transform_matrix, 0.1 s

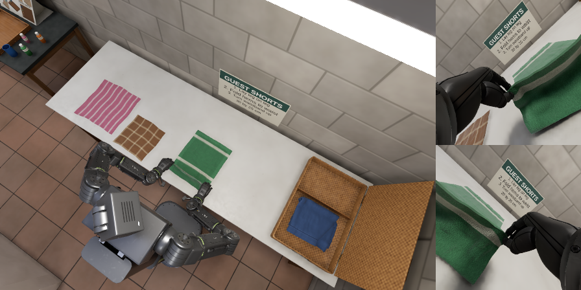R 399 -107 90, 42 2 -91, 91 5 42, 0, tips 14 40 101, 17 51 106, 4 40 102, -10 42 102, -23 43 92. L 399 156 91, 42 -2 -91, -90 5 -42, 0, tips 14 -42 101, 18 -49 106, 3 -39 102, -11 -40 102, -23 -42 92. Base. Camera 192 -281 1583, 30 16 -94, 54 -84 3
right matrix: -0.052 0.908 0.417 0.399 0.999 0.046 0.023 -0.107 0.001 0.417 -0.909 0.090; gripper: 0.000; thumb: 0.014 0.040 0.101; index: 0.017 0.051 0.106; middle: 0.004 0.040 0.102; ring: -0.010 0.042 0.102; little: -0.023 0.043 0.092
left matrix: -0.052 -0.904 0.423 0.399 -0.999 0.047 -0.024 0.156 0.001 -0.424 -0.906 0.091; gripper: 0.000; thumb: 0.014 -0.042 0.101; index: 0.018 -0.049 0.106; middle: 0.003 -0.039 0.102; ring: -0.011 -0.040 0.102; little: -0.023 -0.042 0.092
base: 0.000 0.000 0.000

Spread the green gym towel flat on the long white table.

right matrix: -0.053 0.905 0.421 0.415 0.999 0.047 0.024 -0.107 0.002 0.422 -0.907 0.130; thumb: 0.017 0.062 0.088; index: 0.017 0.031 0.097; middle: 0.004 0.038 0.101
left matrix: -0.054 -0.903 0.426 0.415 -0.999 0.048 -0.025 0.156 0.002 -0.426 -0.905 0.131; thumb: 0.017 -0.064 0.087; index: 0.016 -0.028 0.097; middle: 0.004 -0.037 0.101
